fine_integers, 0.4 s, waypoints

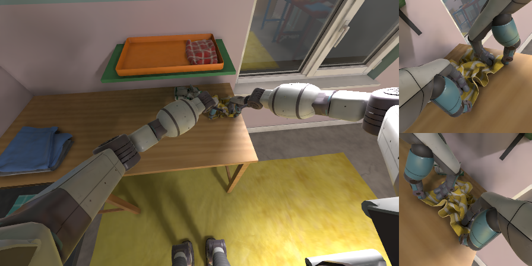R 770 -298 21, 4 1 -100, 95 31 4, 24, tips 21 36 153, 30 81 154, 6 81 155. L 769 -156 22, 4 -2 -100, -93 37 -5, 24, tips 21 -36 153, 30 -81 154, 6 -81 154. Base. Head -6 54. Camera 111 -6 749, 58 -6 -81, -10 -100 0
77024,-29755,2130,18326,25190,560,2436,2056,3605,15288,2982,8060,15433,594,8100,15450,76856,-15608,2154,-17534,25793,-616,2448,2061,-3630,15311,2971,-8103,15449,587,-8134,15425,0,0,0,-988,9511

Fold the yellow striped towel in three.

77227,-29775,1920,18299,25153,643,2723,2195,3438,15366,2979,8085,15439,494,8147,15450,77016,-15540,1853,-17517,25721,-686,2741,2282,-3298,15379,2969,-8121,15452,592,-8062,15440,-7,8,-3,-975,9510
